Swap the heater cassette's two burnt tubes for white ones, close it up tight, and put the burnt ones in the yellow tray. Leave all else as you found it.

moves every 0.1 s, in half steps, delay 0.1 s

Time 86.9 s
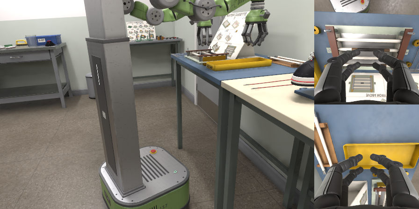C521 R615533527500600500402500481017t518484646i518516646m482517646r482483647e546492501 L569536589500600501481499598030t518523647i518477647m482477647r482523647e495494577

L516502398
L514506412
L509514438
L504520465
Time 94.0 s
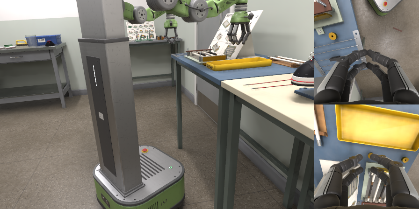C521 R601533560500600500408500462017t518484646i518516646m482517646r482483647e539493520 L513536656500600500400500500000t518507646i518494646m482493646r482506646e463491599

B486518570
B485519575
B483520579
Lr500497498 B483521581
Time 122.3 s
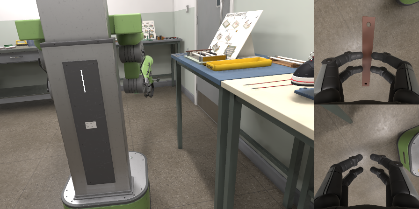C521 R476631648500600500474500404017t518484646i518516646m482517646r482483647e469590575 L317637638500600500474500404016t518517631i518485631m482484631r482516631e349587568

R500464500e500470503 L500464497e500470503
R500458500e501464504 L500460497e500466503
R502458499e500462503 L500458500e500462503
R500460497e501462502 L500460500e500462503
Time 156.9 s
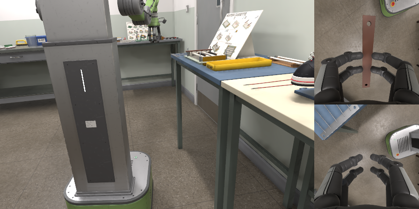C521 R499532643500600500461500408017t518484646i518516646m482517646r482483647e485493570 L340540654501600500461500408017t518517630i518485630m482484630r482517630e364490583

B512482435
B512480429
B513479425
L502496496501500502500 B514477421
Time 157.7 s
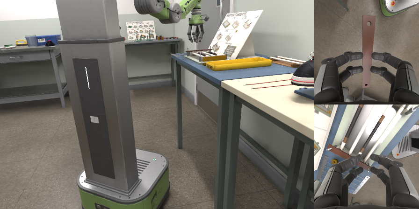C521 R567532605500600500425500434017t518484646i518516646m482517646r482483647e523493545 L428539684500600500425500434017t518517630i518485630m482484630r482517630e420490609

B514477420
B513478422
B512480427
B512481431
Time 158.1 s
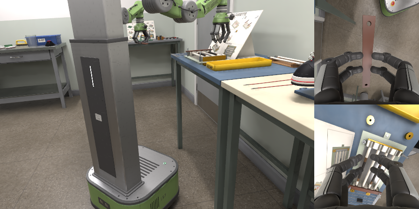C521 R594532573500600500411500454017t518484646i518516646m482517646r482483647e537493526 L478539682500600500411500454017t518517630i518485630m482484630r482517630e452490612

B511482437
R497498500 B510484443
B509486450
B508488458
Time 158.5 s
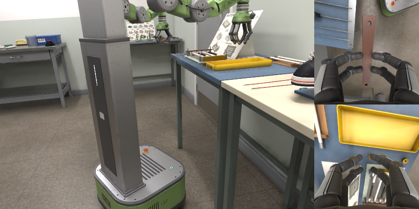C521 R610532545500600500404500471017t518484646i518516646m482517646r482483647e544493510 L516539673500600500404500471017t518517630i518485630m482484630r482517630e476490610

B506490467
B505493475
B503496484
B501499493
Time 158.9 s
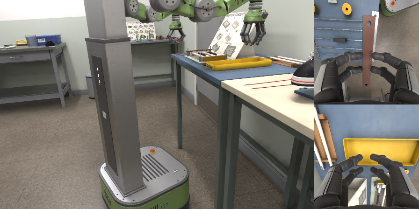C521 R615532529500600501402500480017t518484646i518516646m482517646r482483647e547493502 L534539666500600500402500480017t518517630i518485630m482484630r482517630e486490607

hold
hold
hold
hold
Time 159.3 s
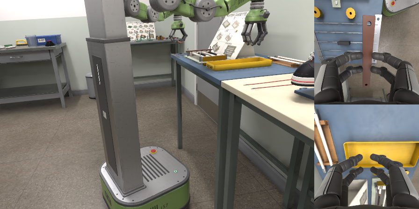C521 R615532529500600500402500481017t518484646i518516646m482517646r482483647e547493502 L534539666500600500402500480017t518517630i518485630m482484630r482517630e487490607

hold
hold
hold
hold
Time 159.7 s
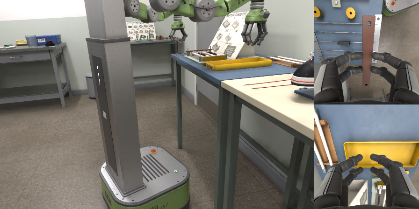C521 R615532529500600500402500481017t518484646i518516646m482517646r482483647e547493502 L535539666500600500402500480017t518517630i518485630m482484630r482517630e487490607

L502516496
L504536492
L506550491
L506554491
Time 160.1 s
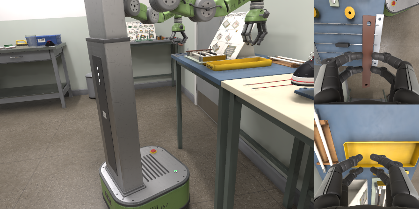C521 R615532529500600500402500481017t518484646i518516646m482517646r482483647e547493502 L536546665500600499402500480017t518517630i518485630m482484630r482517630e487493606

L504554495502498499500
L500548497
L499538498
L499528498
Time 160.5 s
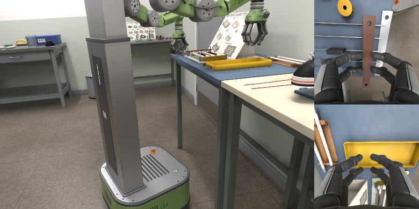C521 R615532529500600500402500481017t518484646i518516646m482517646r482483647e547493502 L536557665500600500402500479017t518517630i518485630m482484630r482517630e486497605

L499518498
L499508498
L498504497
L498502497500500500500t500498499i500505497m500505498r500493497
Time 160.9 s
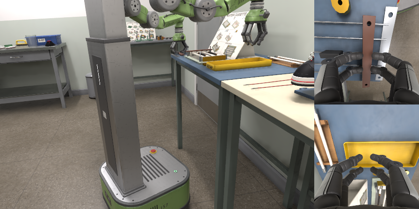C521 R615532529500600500402500481017t518484646i518516646m482517646r482483647e547493502 L536560665500600500402500479017t518517630i518485630m482484630r482517630e486498605

Lt500499500i500502499m500502499r500498499
Lt500501500i500499500m500499500r500501500
Lt500502500r500502500
Lt500503500i500498500m500498500r500503500
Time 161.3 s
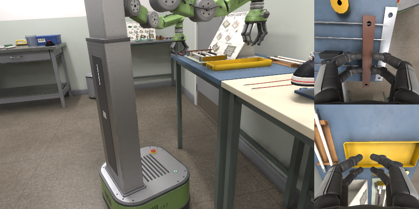C521 R615532529500600500402500481017t518484646i518516646m482517646r482483647e547493502 L536560664500600500402500479018t518518630i518484630m482483630r482518630e486498605

Li500498500m500498500
hold
Li500498500m500498500
Li500498500
L499494498
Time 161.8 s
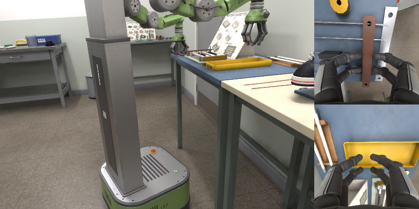C521 R615532529500600500402500481017t518484646i518516646m482517646r482483647e547493502 L536560664500600500402500479023t518521630i518481630m482481630r482520630e486498605

L499490498
L499484498
L499476498
L499464498
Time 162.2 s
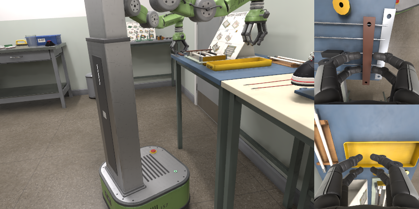C521 R615532529500600500402500481017t518484646i518516646m482517646r482483647e547493502 L536557664500600500402500479024t518521630i518480630m482481630r482520630e486497605

L499452498
L499444498
L497442500
L497450500
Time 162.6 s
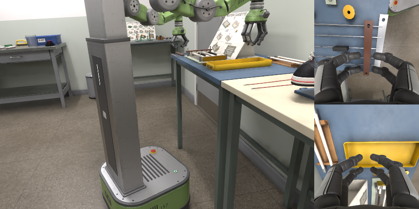C521 R615532529500600500402500481017t518484646i518516646m482517646r482483647e547493502 L536546664500600500402501479024t518521630i518480630m482481630r482520630e486493605

L500462500
L500480500
hold
hold
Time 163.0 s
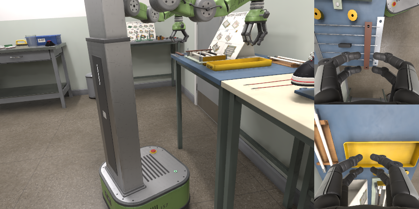C521 R615532529500600500402500481017t518484646i518516646m482517646r482483647e547493502 L536541665500600500402500479024t518521630i518480630m482481630r482520630e487491606

hold
hold
L498498497
L496498495
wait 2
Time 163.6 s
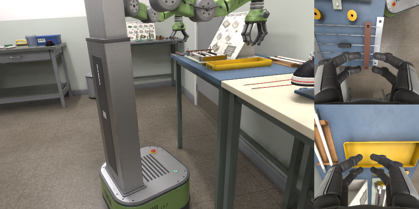C521 R615532529500600500402500481017t518484646i518516646m482517646r482483647e547493502 L536541664500600500402500479024t518521630i518480630m482481630r482520630e487491606

hold
Lt500501503i500498503m500497503r500502503
Lt500512511i500486511m500486511r500513511
Lt500531517i500467517m500467517r500533517
Lt500543514i500458514m500458514r500541514
Lt500536506i500464506m500464506r500536506
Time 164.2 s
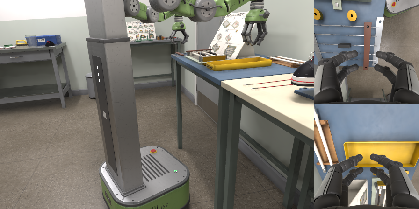C521 R615532529500600500402500481017t518484646i518516646m482517646r482483647e547493502 L536541664500600500402500479067t518541645i518459645m482459645r482541645e487491606

Lt500524499i500475499m500475499r500525499
hold
hold
hold
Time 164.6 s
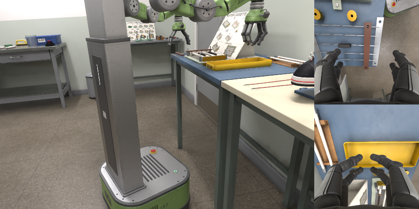C521 R615532529500600500402500481017t518484646i518516646m482517646r482483647e547493502 L536541664500600500402500479126t518573647i518427647m482427647r482573647e487491606

L499482498
L501468494500502500500t500495500i500503500m500503500r500497500
L514474475500512500500t500489500i500508500m500508500r500492500
L528488454500528500500t500488500i500512500m500512500r500488500
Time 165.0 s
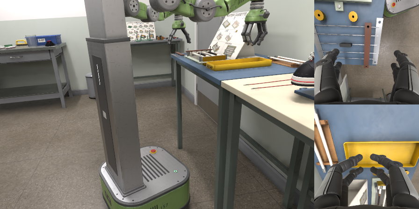C521 R615532529500600500402500481017t518484646i518516646m482517646r482483647e547493502 L537537663500600500402500481126t518571647i518428647m482428647r482572647e487489605

L537496437500554500500t500490500i500511500m500511500r500489500e512514476
L544496429500580500500t500494500i500511500m500511500r500489500
L547500422498598501500t500495500i500511500m500511500r500489500
L548498424500604500500t500496500i500511500m500511500r500489500
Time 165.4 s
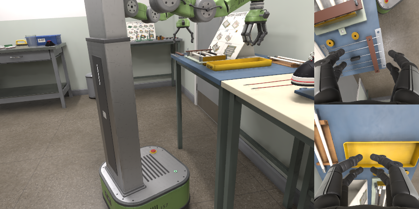C521 R615532529500600500402500481017t518484646i518516646m482517646r482483647e547493502 L545536650500600500404500528100t518558647i518443647m482443647r482557647e490492599

L545502424500606500500t500495500i500511500m500511500r500489500
L545502424498606501500t500493500i500511500m500511500r500489500
L545502426498594501500t500492500i500511500m500511500r500489500
L541506434499576498500t500491500i500512500m500511500r500489500
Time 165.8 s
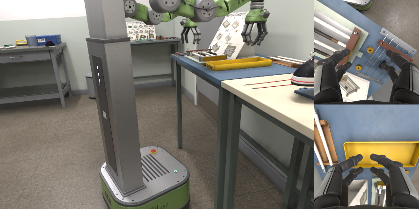C521 R615532529500600500402500481017t518484646i518516646m482517646r482483647e547493502 L556537633499600500452499587079t518551647i518456647m482456647r482544647e493495593

L530514453499550498500t500491500i500512500m500512500r500488500
L515518474499524498500t500491500i500512500m500512500r500488500
L504514489t500491500i500512500m500512500r500487500
Lt500489500i500506500m500506500r500494500
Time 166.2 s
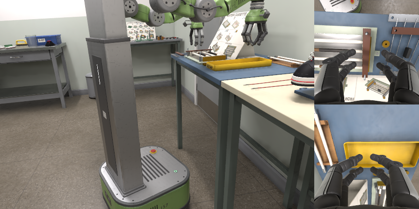C521 R615532528500600500402500481017t518484646i518516646m482517646r482483647e547493502 L561540625500600500482500598054t518540647i518470647m482469647r482531647e495497591

L497498500500500500500t500488500i500505500m500506500r500495500
Li500501500m500502500
Lt500497499i500508498m500508498r500492498
Lt500497500i500502500m500501500r500499500
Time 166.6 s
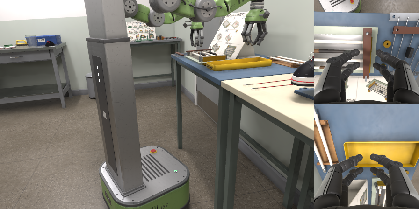C521 R615532529500600500402500481017t518484646i518516646m482517646r482483647e547493502 L561540625500600500482500598036t518527647i518475647m482476647r482524647e495497591

Lt500497499i500503499m500503499r500497499
Lt500493498i500506498m500506498r500494498
Lt500499500i500499500m500499500r500501500
Lt500499501i500497501m500497501r500503501
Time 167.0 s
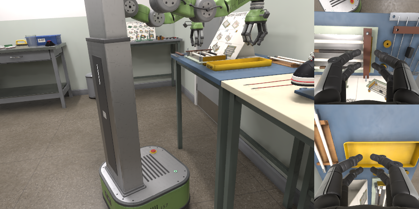C521 R615532529500600500402500481017t518484646i518516646m482517646r482483647e547493502 L561540625500600500482500598025t518522645i518481645m482481645r482518645e495497591

Lt500501501
hold
L499502498
L500518500e498500497
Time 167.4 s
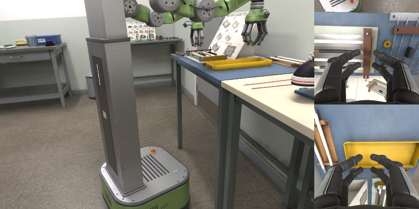C521 R615532529500600500402500481017t518484646i518516646m482517646r482483647e547493502 L561540625500600500482500598030t518523646i518477647m482477647r482523647e495497591

L498534501502500499500
L497538500
L497532500t500498500i500503500m500503500r500497500
L499518498t500495500i500505500m500505500r500495500
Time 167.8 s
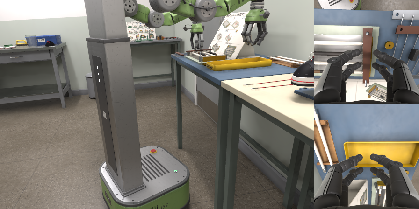C521 R615532529500600500402500480017t518484646i518516646m482517646r482483647e547493502 L562547625500600500481500598030t518523646i518477647m482477647r482523647e494499590

L499510498m500505500r500495500
Lt500495500i500505500m500505500r500495500
L497500500t500495500i500505500m500505500r500495500
Lt500495500i500502500m500501500r500494500
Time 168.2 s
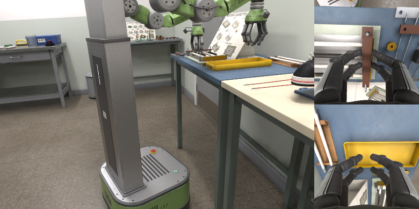C521 R615532529500600500402500481017t518484646i518516646m482517646r482483647e547493502 L562549625500600501481499598020t518518647i518482647m482482647r482519647e494500590

Lt500499499m500502499r500498499
Lt500493497i500511496m500512496r500489496
Lt500487494i500521491m500521491r500481491
Lt500482492i500527487m500527487r500474488
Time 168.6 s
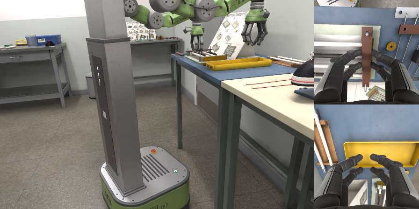C521 R615532529500600500402500481017t518484646i518516646m482517646r482483647e547493502 L562549625500600501481499598017t518517646i518483647m482483647r482517646e494500590

Li500525488m500526488
Lt500483493m500525489r500475489
L499496498i500524489
L499490498
L499482498
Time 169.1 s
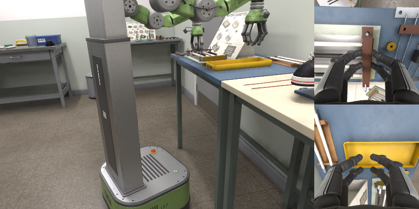C521 R615532529500600500402500481017t518484646i518516646m482517646r482483647e547493502 L562549625500600501482499598016t518516646i518484646m482484646r482517647e494500590

L497472500
L496468498
L497464500
L496462511
